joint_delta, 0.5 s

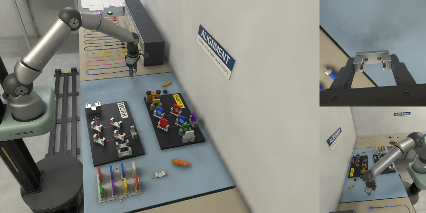R joints -20 43 1 80 -1 56 54, 609 218 64, 0 0 -100, -54 -84 0, 57. Torso joints 496. Base. Camera 400 -961 869, 24 70 -67, 96 -27 7

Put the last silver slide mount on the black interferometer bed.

R546344474713516441570490 B500500500
